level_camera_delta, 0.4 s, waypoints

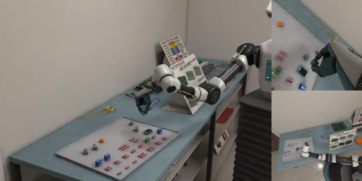R 37 602 1494, 5 100 0, -85 4 53, 2, tips 15 34 124, 16 57 125, 7 44 66, -10 41 58, -21 41 53. Base. Camera 722, 0 31 95, 100 0 0

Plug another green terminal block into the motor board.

R446445579496490496498t501513495i502487496m500500497r500501499l500501498 B500500500
